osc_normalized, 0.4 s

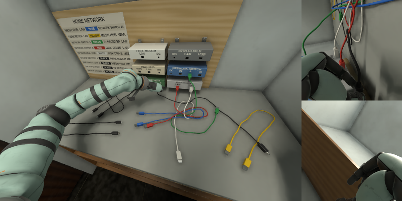R 541 -205 527, 92 38 9, -26 42 87, 16, tips 13 20 105, 12 60 105, 5 36 62. L 668 132 68, 74 -1 -67, 1 100 0, 2, tips 13 -29 104, 13 -49 105, 5 -38 53. Base. Head 17 27. Camera 246 26 415, 67 26 -70, 27 -96 -9

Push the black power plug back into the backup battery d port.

[0.000, 0.000, 0.000, 0.000, 0.000, 0.000, 0.60, 0.000, 0.000, 0.000, 0.000, 0.000, 0.000, 0.000, 0.000, 0.000, 0.063, 0.002, 0.000, 0.002, -0.006, -0.005, 1.00, 0.000, 0.000, 0.000, 0.000, 0.000, 0.000, 0.000, 0.000, 0.000, 0.000, 0.000, 0.000, 0.000, 0.000]
